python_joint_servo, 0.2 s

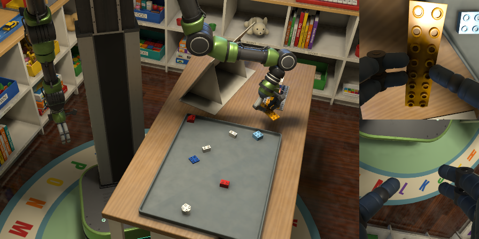R joints -11 -29 30 0 -18 0, -78 -252 627, 38 8 -92, 90 19 39, 45, tips 0 -32 145, 12 30 147, -12 30 147. L joints 74 11 72 19 -112 31, 215 601 877, 0 10 -99, 24 -96 -10, 21, tips 0 19 129, 12 -19 130, -12 -19 130. Torso joints 803. Base. Camera 1442 -87 1989, -73 19 -65, 24 97 1
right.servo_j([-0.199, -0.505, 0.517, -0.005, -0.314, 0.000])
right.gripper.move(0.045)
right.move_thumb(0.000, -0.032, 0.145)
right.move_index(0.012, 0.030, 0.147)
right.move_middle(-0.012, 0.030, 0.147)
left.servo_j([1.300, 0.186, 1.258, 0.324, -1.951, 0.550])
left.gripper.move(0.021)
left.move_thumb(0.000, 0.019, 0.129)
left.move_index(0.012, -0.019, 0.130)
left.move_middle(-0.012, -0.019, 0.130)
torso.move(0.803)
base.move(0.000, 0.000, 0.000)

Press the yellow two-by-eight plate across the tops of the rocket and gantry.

right.servo_j([-0.199, -0.504, 0.516, -0.004, -0.314, 0.000])
right.move_index(0.012, 0.031, 0.147)
right.move_middle(-0.012, 0.031, 0.147)
left.servo_j([1.432, 0.232, 1.206, 0.493, -1.896, 0.855])
left.gripper.move(0.006)
left.move_thumb(0.000, 0.015, 0.127)
left.move_index(0.012, -0.016, 0.129)
left.move_middle(-0.012, -0.016, 0.129)
